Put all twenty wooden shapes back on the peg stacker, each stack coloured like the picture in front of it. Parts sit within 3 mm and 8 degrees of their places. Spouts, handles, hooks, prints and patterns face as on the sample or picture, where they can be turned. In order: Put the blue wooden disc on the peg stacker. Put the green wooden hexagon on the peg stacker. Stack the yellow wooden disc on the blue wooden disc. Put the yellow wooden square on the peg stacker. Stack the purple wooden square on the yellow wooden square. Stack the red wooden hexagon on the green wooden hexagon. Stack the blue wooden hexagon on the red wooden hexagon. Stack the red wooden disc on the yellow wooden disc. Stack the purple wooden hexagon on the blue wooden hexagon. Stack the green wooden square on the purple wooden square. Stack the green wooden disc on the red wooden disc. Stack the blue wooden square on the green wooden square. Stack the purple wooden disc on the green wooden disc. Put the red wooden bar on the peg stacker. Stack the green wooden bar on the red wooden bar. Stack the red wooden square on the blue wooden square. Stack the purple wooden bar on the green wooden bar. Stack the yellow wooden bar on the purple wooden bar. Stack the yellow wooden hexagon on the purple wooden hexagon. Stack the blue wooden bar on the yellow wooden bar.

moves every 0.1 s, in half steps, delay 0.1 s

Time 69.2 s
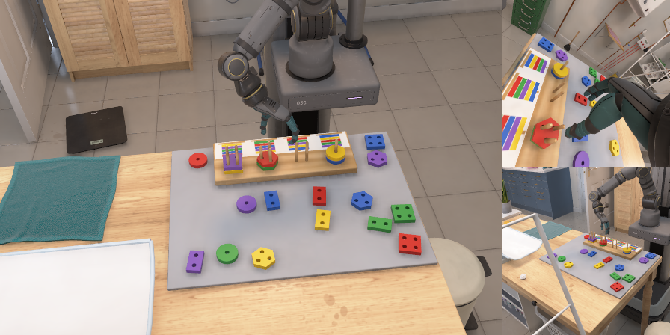C545 R510727508500600500592500460066t513499605i518578605m503578605e532643564

R605526444500494500500
R603538445500494500500
R600546447500494500500
R598550448
R597556450499496498500e538536460
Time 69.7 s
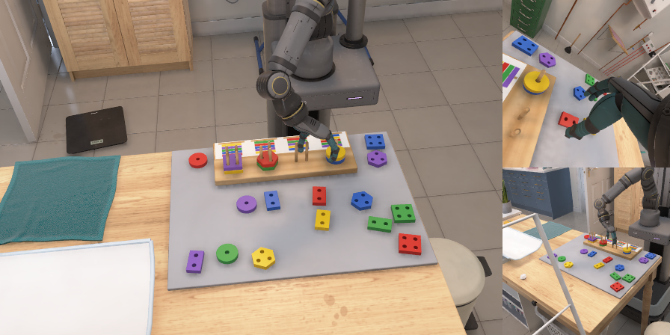C545 R533733496499600500593501464066t513499605i518578605m503579605e539645561

R595560451499494498500
R588564454
R578562458500494500500
R566556465
R552548472499496498500
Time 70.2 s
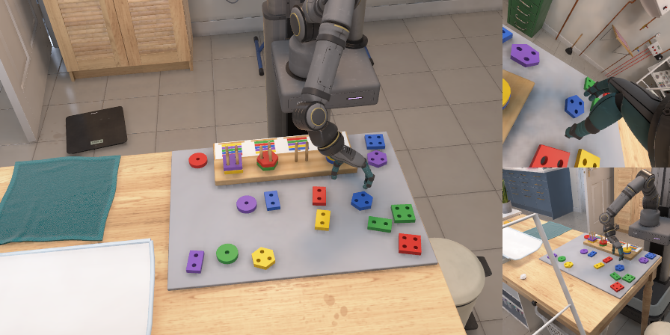C545 R553747485499600501595501468066t513499605i518578605m503579605e547654551

R534538483
R519528489
R508516494
hold
hold
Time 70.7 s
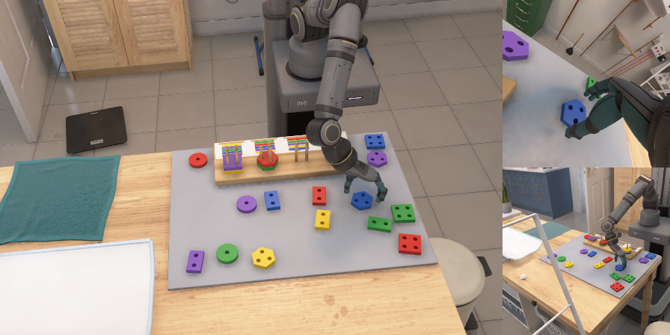C545 R559754481500600500595500469066t513499605i518578605m503579605e550660547

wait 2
R500500500
R500506500t500504500i500495500m500494500
R498516501t500510500i500489500m500489500
R498524501500498500500t500511500i500489500m500488500
R498524501t500510500i500496500m500495500
R500518500t500503500i500496500m500496500
